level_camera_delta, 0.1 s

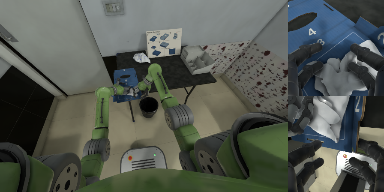R -45 630 430, -44 89 -10, 87 46 19, 55, tips 18 -31 146, 18 40 148, -18 31 146, -18 -31 147. L -153 639 518, 39 62 68, 86 1 -50, 46, tips 18 31 147, 18 -31 147, -18 -32 146, -18 31 146. Base. Head -7 56. Camera 1419, 0 83 56, 100 0 0

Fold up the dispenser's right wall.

R489500499503500491483t500500500i500480496m500500500 L501513498498500500501t500500500i500500500m500501501r500500501 B500500500 E501500
